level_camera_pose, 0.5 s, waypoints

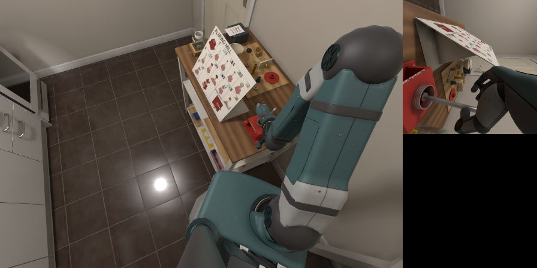R 310 693 417, 58 67 46, -49 -16 86, 24, tips 17 20 106, 17 74 108, 7 44 74. Base. Head 24 66. Camera 1725, 0 91 41, 100 0 0
R577673354558567546451484586024t500500500i500500500m500500500 B500500500 E500500

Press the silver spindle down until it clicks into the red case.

R577665355533594514483491598024i501500501
